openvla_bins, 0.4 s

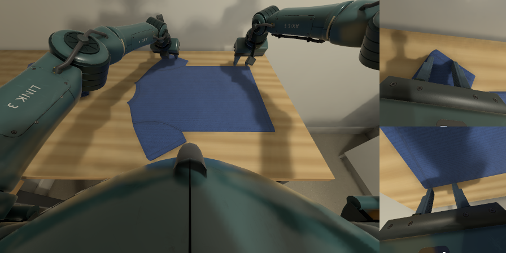R 229 -285 642, 0 16 99, -100 0 0, 42. L -90 -339 686, 10 -9 99, 99 13 -9, 42. Base. Head 0 54. Camera 382, 0 -58 -81

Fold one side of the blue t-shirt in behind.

128 130 131 128 128 128 97 128 130 132 128 128 128 97 128 128 128 128 128
